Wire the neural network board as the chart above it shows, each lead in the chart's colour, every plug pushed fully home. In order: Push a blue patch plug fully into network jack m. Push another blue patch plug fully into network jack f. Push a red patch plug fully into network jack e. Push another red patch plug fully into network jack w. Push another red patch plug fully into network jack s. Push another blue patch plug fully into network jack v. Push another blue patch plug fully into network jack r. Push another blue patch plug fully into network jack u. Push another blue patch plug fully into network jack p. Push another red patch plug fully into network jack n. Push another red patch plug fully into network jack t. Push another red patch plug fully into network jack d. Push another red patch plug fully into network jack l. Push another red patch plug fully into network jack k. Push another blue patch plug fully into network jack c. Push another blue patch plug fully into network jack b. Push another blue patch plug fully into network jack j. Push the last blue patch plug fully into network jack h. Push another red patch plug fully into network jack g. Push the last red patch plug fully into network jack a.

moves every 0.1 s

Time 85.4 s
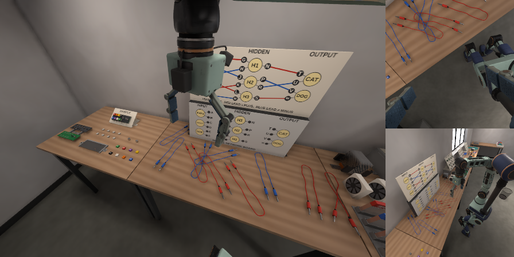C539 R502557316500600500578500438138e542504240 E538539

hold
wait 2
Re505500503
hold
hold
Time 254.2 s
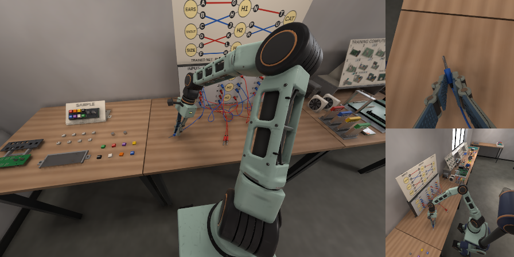C547 R480632368468593481448500586013e548525320 E493547

R515451513499523500500
R522451518499532500500
R530457522499535500500
R537463527500536500500
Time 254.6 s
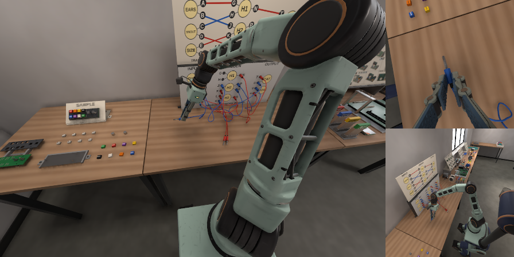C547 R492611376462593498494500600013e548513304 E493547

R542470529500536500500
R545473529500536500500
R547476529500535500500
R549478530500536500500
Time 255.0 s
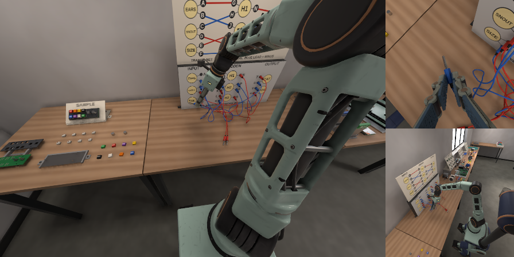C547 R512599389466592518547500588013e546508294 E493547

R549481530500536500500
R550482530500537500500
R550483531500537499500
R548486532500535499500
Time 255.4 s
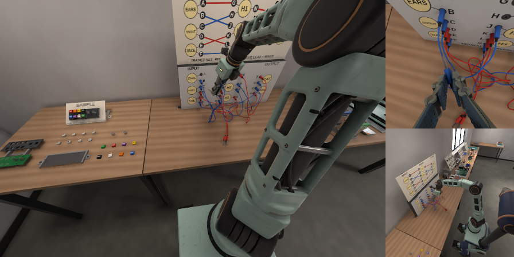C547 R531592401479592531583501555013e545508293 E493547

R544490534500532500500
R538494535500528500500
R528500533500518499500
R519505530500509499500
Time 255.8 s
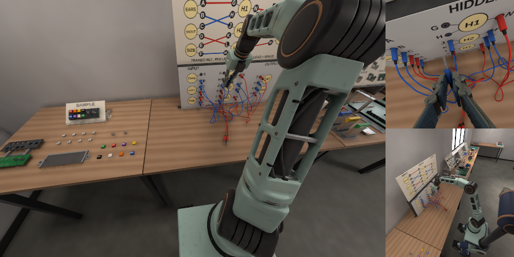C547 R549590417493593536599501517013e547512303 E493547

R510509524
R503509518501501500500
R500505509
hold
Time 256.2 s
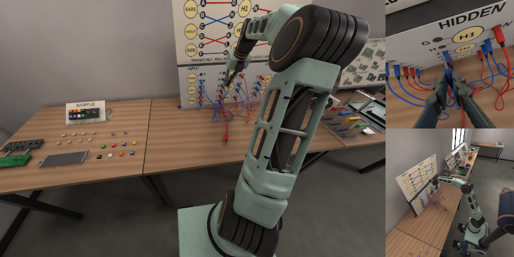C547 R551592424494593537599500515013e548517310 E493547

R500500500
hold
hold
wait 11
R499500506501502500500
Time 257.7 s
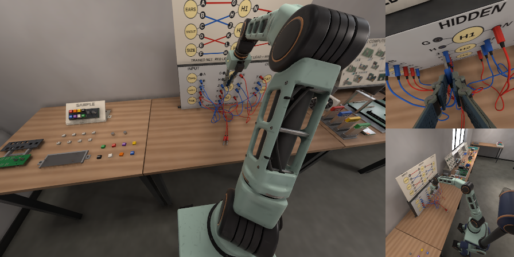C547 R551592424494593537599500515013e548517310 E493547

R499501511501504500500
R498501511
R499500509
R499499509
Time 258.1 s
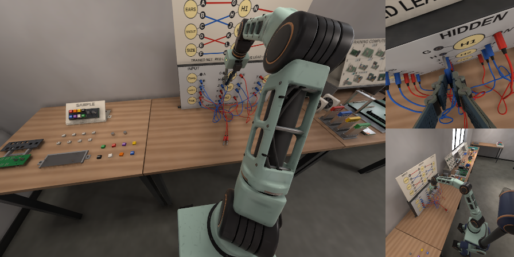C547 R550593428495592538599500511013e548519314 E493547

R499500510
R499500510501500500500
R499500511502500500500
R498500512503500500500
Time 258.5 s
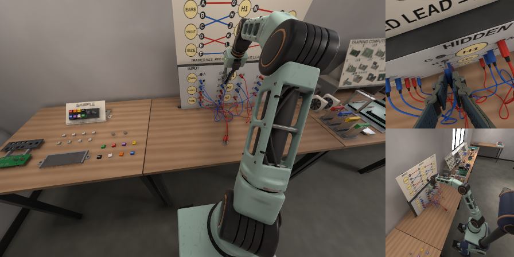C547 R550593431495592538599500511013e547522318 E493547

R498500514
R498499513
R498499515
R498500514
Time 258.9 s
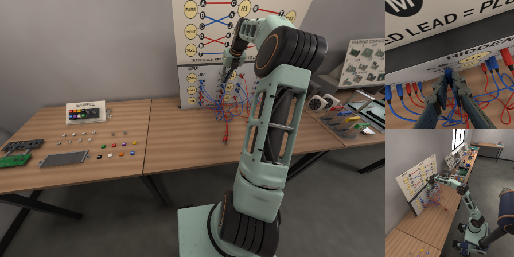C547 R549593436495592539599500512013e547525321 E493547

R499500511
R499500507
R500500503501501500513
R500500502
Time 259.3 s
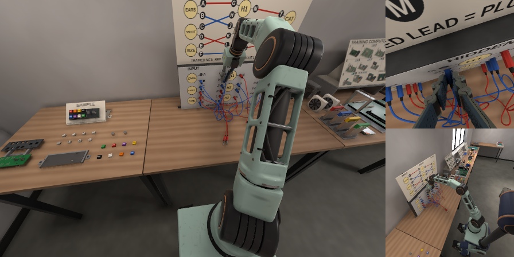C547 R549592437496592539599500511016e547526322 E493547

R500501498500500500500
R500499498500500500500
hold
hold
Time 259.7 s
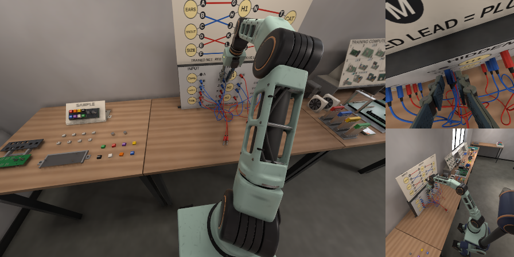C547 R549593436496592538599500511026e547526321 E493547

hold
R501491491
R503483480500499500500
R505481466500494500500
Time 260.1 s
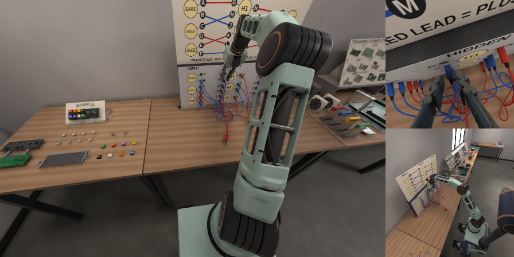C547 R549589432495592538599500512026e547522317 E493547

R506489456500486500500e512475460
R505499455500475500500
R504508458500465500500
R502514462499460500500
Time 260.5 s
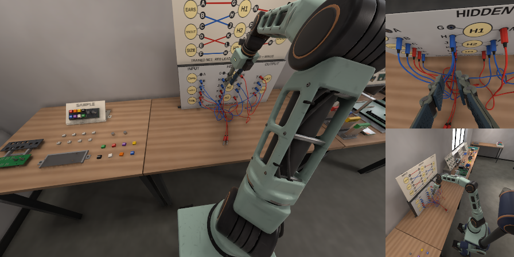C547 R551587415486592536592499539026e553513302 E493547

R501516463499460500500
R500519464499460500500
R499520464499460500500
R499520465499459501500
